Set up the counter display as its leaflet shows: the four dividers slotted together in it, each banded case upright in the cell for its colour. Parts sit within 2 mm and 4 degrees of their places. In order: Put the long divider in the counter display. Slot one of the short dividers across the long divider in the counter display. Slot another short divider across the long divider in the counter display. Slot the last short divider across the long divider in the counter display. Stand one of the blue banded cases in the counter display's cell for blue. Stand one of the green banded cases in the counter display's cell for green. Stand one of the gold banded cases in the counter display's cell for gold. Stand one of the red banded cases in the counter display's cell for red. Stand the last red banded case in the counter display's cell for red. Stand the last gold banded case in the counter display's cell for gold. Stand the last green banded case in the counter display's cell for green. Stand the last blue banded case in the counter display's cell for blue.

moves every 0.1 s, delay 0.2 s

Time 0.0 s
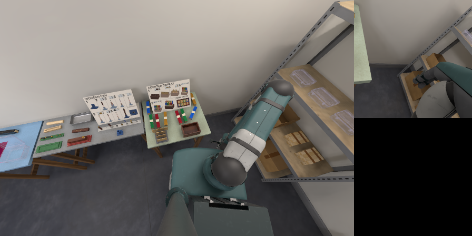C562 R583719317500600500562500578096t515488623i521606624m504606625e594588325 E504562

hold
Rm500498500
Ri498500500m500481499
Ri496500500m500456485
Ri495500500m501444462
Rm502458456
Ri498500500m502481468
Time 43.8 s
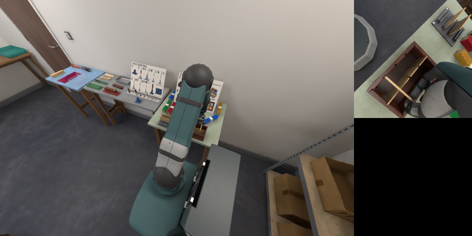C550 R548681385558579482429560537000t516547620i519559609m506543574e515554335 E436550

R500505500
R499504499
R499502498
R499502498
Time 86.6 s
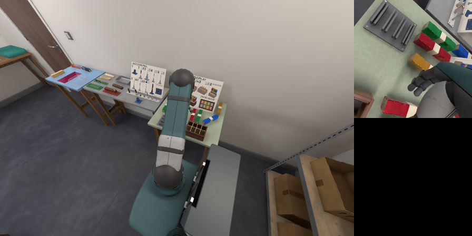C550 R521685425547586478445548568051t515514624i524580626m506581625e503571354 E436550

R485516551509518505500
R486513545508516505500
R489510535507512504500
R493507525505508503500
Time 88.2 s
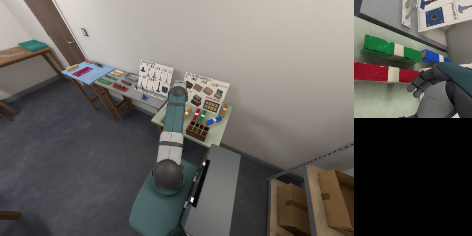C550 R511694456528594479470529591047t515515624i524578626m506578625e500595364 E436550

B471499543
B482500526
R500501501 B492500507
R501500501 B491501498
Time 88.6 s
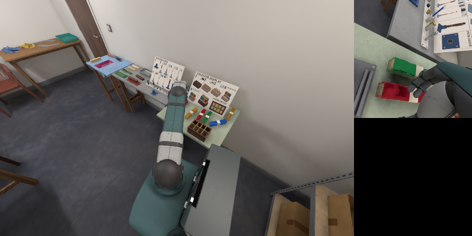C550 R511694456528594479470529591047t515515624i524578626m506578625e500595365 E436550

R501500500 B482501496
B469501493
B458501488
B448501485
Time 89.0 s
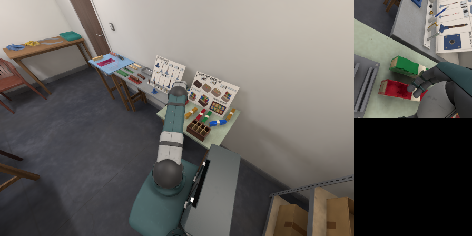C550 R512695456528594479470529591047t515515624i524578626m506578625e501595364 E436550

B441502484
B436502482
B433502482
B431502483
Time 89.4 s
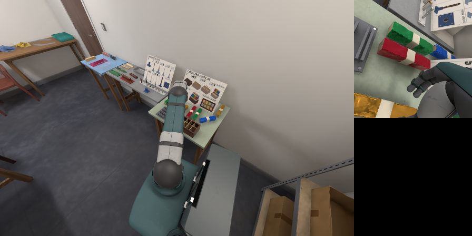C550 R512695456528594479470529591047t515515624i524578626m506578625e500595364 E436550

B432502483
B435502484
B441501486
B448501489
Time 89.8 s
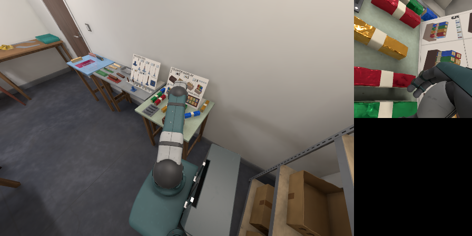C550 R511695456528594479470529591047t515515624i524578626m506578625e503595363 E436550

B457501491
B468501492
B480501496
B491501499
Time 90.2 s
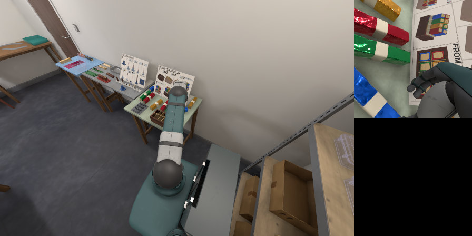C550 R511694456528594479470529591047t515515624i524578626m506578625e501595364 E436550

hold
hold
hold
hold
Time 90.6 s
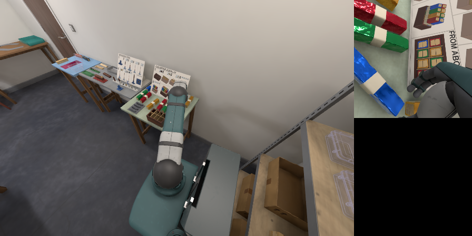C550 R511695456528594479470529591047t515515624i524578626m506578625e500595364 E436550

hold
hold
R499507501496502501500 B500500500
R499514501492504502500
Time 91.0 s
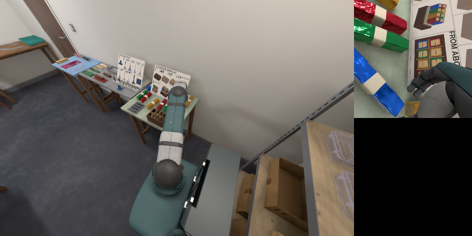C550 R511695456528594479470529591047t515515624i524578626m506578625e500595364 E436550

R500522500492504502500
R501524498495502501500
R502523497
R502518498
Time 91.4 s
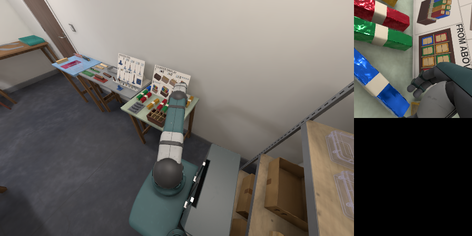C550 R511700456525592470473536589047t515515624i524578626m506578625e500605366 E436550

R501511499500501500500
hold
hold
Rt500505500i500495500m500495500
